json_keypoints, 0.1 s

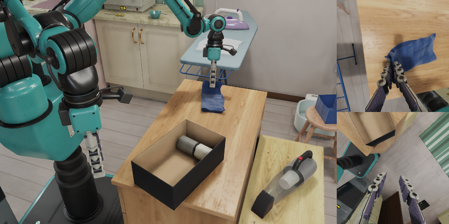R 400 -419 257, 0 0 -100, 43 -90 0, 39. L 582 331 47, 1 -20 -98, 4 -98 20, 5. Camera 670 -848 715, -20 80 -57, 98 22 -4
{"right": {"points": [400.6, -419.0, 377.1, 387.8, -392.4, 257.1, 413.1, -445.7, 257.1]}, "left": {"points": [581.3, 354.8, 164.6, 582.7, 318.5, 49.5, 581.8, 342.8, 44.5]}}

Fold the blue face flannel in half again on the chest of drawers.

{"right": {"points": [400.6, -419.0, 377.1, 387.7, -392.3, 257.1, 413.0, -445.6, 257.1]}, "left": {"points": [584.6, 319.5, 188.4, 585.1, 294.9, 70.5, 584.7, 314.7, 68.1]}}
